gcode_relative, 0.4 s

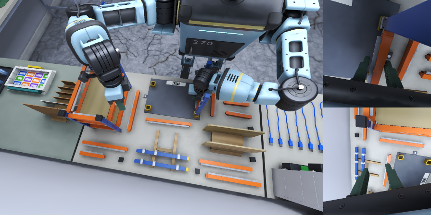R 498 -334 329, 21 0 -98, -91 -36 -19, 38. L 319 -20 66, 0 8 -100, -2 100 8, 35. Base. Camera 671 -127 834, -33 -10 -94, -18 98 -5

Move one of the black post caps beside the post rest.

T2 G91 G1 X0.7 Y-3.5 Z15.6 A0.0 B0.0 C0.0 S38.9
